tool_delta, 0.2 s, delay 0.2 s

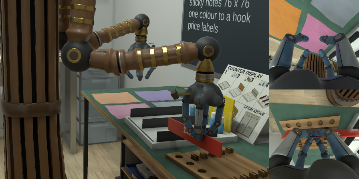R 236 414 1165, 1 100 0, 35 0 94, 7, tips 0 -16 177, 13 -3 177, -1 11 178, -11 0 178. L 40 370 1925, 0 100 0, 100 0 9, 60, tips 0 40 179, 40 0 179, 0 -40 179, -40 0 179. Base. Camera 548, 1 23 97, 100 -4 0

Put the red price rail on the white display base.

R564509494499501508493t499515491i480512487m501471480r527497480 L500500500500500500501i500500500m500500500r500500500 B500500500
